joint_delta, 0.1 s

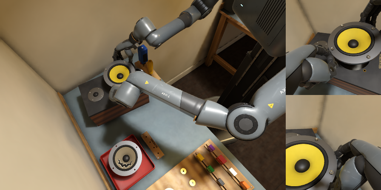R joints 9 21 -26 103 -5 -73 75, 593 -190 224, 16 25 -95, 81 -58 -2, 42, tips 10 20 123, 27 83 125, 6 74 124, -15 72 121. L joints 48 28 -51 77 67 -58 15, 618 -3 222, -33 -20 -92, -80 58 16, 0, tips 35 -77 95, 30 -111 120, 6 -40 64, -13 -38 59. Torso joints 861. Base. Camera 583 409 928, -5 -48 -87, -97 25 -9

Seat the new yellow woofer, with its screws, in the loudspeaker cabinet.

R504493484472484522506485t507505500i499493500m500501500r500500500 L496479495474517522451500t500500500i501494497m500500500r500500500 B500500500
